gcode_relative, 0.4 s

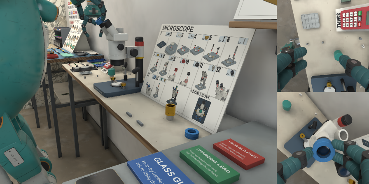R 362 24 306, 61 -1 -79, 62 -62 48, 26, tips 0 -22 145, 12 21 146, -12 21 146. L 429 294 228, -1 0 -100, 98 -17 -1, 51, tips 0 35 146, 12 -34 146, -12 -33 146. Base. Camera 34 -898 305, 46 83 -31, 87 -49 0

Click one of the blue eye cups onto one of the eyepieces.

T1 G91 G1 X-5.3 Y-0.4 Z8.1 A0.0 B0.0 C0.0 S11.5
T2 G91 G1 X0.0 Y0.0 Z0.0 A0.0 B0.0 C0.0 S52.1
